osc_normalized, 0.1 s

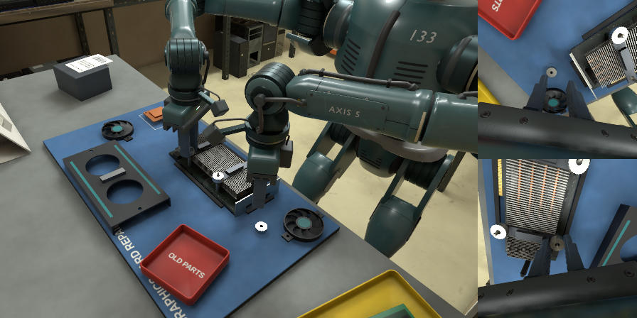R 458 -218 70, 0 0 -100, 93 37 0, 22. L 469 -3 95, 0 1 -100, -78 -63 -1, 30. Base. Camera 833 283 544, -57 -53 -63, -71 70 5

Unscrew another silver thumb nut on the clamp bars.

[0.000, 0.000, 0.000, 0.003, 0.001, 0.337, 1.00, 0.000, 0.000, 0.000, 0.000, 0.000, 0.000, 0.45, 0.000, 0.000, 0.000]
